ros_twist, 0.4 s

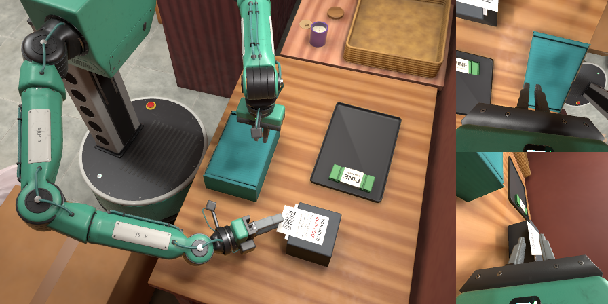R 767 -334 81, 65 75 -13, 18 1 98, 30. L 648 -159 152, 0 1 -100, -99 -14 0, 12. Base. Camera 928 -771 1103, -30 47 -83, 89 44 -7

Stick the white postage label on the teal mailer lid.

right_twist: {linear: {x: 0.016, y: 0.018, z: -0.003}, angular: {x: 0.01, y: 0.00, z: 0.00}}
right_gripper: {position: 0.019}
left_twist: {linear: {x: 0.000, y: 0.000, z: 0.000}, angular: {x: 0.00, y: 0.00, z: 0.00}}
left_gripper: {position: 0.012}
cmd_vel: {linear: {x: 0.000, y: 0.000}, angular: {z: 0.000}}
